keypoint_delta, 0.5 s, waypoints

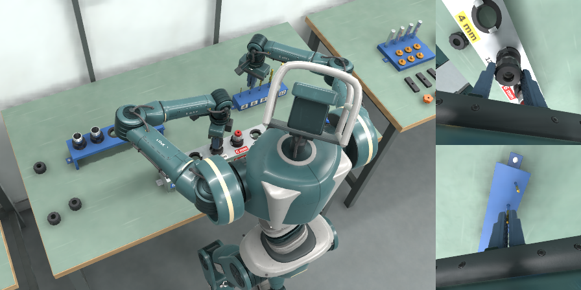R 212 1414 1266, 0 100 0, -83 0 55, 4. L 78 1368 963, 0 100 0, 22 0 98, 41. Base. Camera 2307, 5 82 57, 100 -6 0

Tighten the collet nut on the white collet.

R500501500496500503504500498 L500500499537499454463500549 B500500500
